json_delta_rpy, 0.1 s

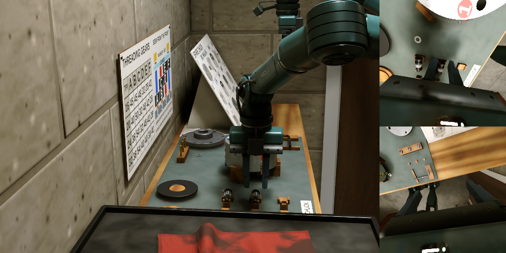R 378 -341 244, -1 0 -100, -1 -100 0, 110. L 444 144 53, 0 0 -100, -100 -2 0, 27. Base. Camera 406 1196 505, 16 -94 -30, -99 -16 -3

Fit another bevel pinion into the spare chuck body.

{"left": {"position": {"x": 0.0, "y": 0.1, "z": -3.9}}}
